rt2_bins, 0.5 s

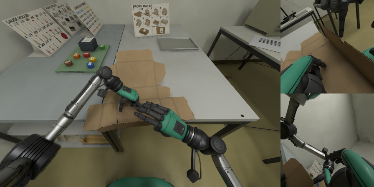R 373 -22 828, 51 74 -45, 4 50 87, 96, tips 16 -31 114, 21 106 124, 4 106 126, -13 107 122, -28 103 103. L 475 45 735, -21 1 -98, 2 100 1, 63, tips 14 6 124, 15 -101 125, 6 -43 75, -10 -40 66, -21 -39 60. Base. Head 0 34. Camera 193 0 1185, 66 0 -75, 0 -100 0

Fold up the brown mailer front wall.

0 122 43 109 118 153 169 0 128 142 135 128 128 128 128 128 128 128 128 128 128 128 128 128 128 128 128 128 128 128 129 127 128 128 129 128 128 128 128 128 128 128 128 128 128 128 128 128 128 128
